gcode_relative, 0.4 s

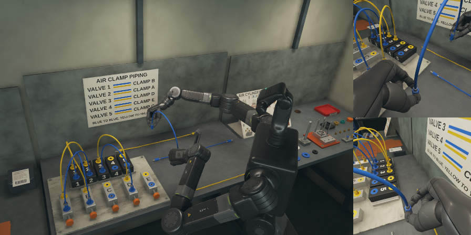R 629 -276 196, -13 60 -79, 98 22 0, 1, tips 15 36 123, 16 60 125, 6 45 62, -11 43 56, -22 42 51. L 409 -84 177, 13 -61 -78, -98 -21 0, 1, tips 17 -36 125, 17 -59 126, 7 -45 63, -11 -43 55, -23 -42 51. Base. Camera 66 1031 1110, 26 -81 -52, -94 -34 5

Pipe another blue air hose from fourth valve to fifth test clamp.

T1 G91 G1 X-0.3 Y0.7 Z0.4 A0.0 B0.0 C0.0 S0.0
T1 M100 (thumb) 1.4 0.0 0.0
T2 G91 G1 X-0.3 Y0.7 Z0.2 A0.0 B0.0 C0.0 S0.0
M100 (base) 28.1 0.2 11.5
